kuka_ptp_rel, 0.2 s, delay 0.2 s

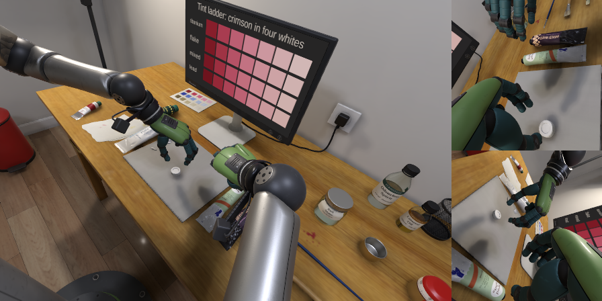R joints 39 27 -51 91 82 -57 -81, 530 6 126, 38 30 -87, -34 92 18, 46, tips 15 16 125, 21 79 126, 4 77 126, -12 74 121, -28 78 109. L joints 15 47 -43 119 29 -57 23, 444 159 70, 4 -2 -100, -86 51 -4, 41, tips 15 -18 125, 23 -75 126, 6 -74 126, -10 -40 66, -21 -39 60. Camera 324 -261 520, 41 61 -68, 89 -44 13

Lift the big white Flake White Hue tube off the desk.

R: GRIP(96.0)
R: SET_thumb({thumb_x 0.0, thumb_y -3.1, thumb_z -1.2})
R: SET_index({index_x 0.8, index_y 3.4, index_z -1.1})
R: SET_middle({middle_x 0.2, middle_y 5.3, middle_z -1.0})
R: SET_ring({ring_x 0.5, ring_y 0.4, ring_z -19.1})
R: SET_little({little_x 1.4, little_y -4.8, little_z -26.4})
L: GRIP(40.9)
